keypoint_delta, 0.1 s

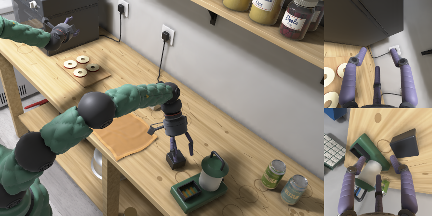R 182 932 770, 29 85 -43, -37 52 77, 66. L -351 817 1427, 12 20 97, 2 -98 20, 63. Camera 1042, 8 67 74, 99 -12 0

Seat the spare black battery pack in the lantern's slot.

R510500496500518515464506513 L500500500500500500500500500
